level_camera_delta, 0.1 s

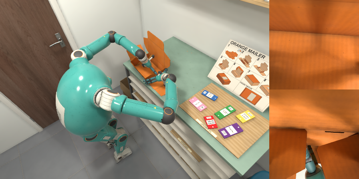R 44 943 945, -41 53 74, -84 9 -53, 126, tips 0 -101 126, 12 97 132, -12 103 128. L 27 979 1050, 34 91 22, 50 2 -86, 126, tips 0 102 125, 12 -103 128, -12 -103 128. Base. Camera 979, -9 75 65, 99 12 0

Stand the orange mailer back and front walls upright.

R500492505498502505500t500504503i500498502m500496503 L501519501497497499500t500494505i500500499m500523514 B500500500
